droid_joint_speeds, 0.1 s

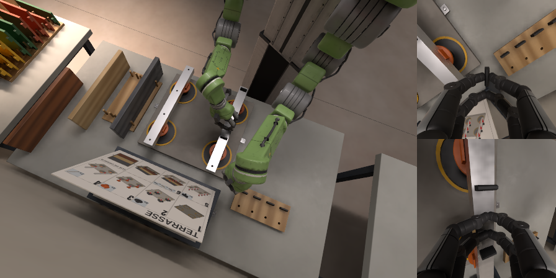R joints -38 -15 43 80 158 130 58, 321 117 917, -20 36 -91, -45 79 41, 0, tips 19 -1 143, 18 8 146, -18 7 145, -18 -2 144. L joints 16 -14 64 63 60 -148 -54, 472 311 967, 0 0 -100, 13 99 0, 2, tips 19 9 146, 18 -8 146, -18 -5 145, -18 4 145. Torso joints 793. Base. Camera 634 304 1691, -25 -23 -94, -79 61 6

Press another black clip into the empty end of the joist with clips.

[0.00, 0.00, 0.00, 0.00, 0.00, 0.00, 0.00, 1.00, 0.000, 0.000, 0.000, 0.000, 0.000, 0.000, 0.000, 0.000, 0.000, 0.000, 0.000, 0.000, -0.30, 0.06, -0.09, 0.05, -0.02, -0.04, -0.40, 1.00, 0.000, 0.000, 0.000, 0.000, 0.000, 0.000, 0.000, 0.000, 0.000, 0.000, 0.000, 0.000, 0.000, 0.000, 0.000, 0.00]
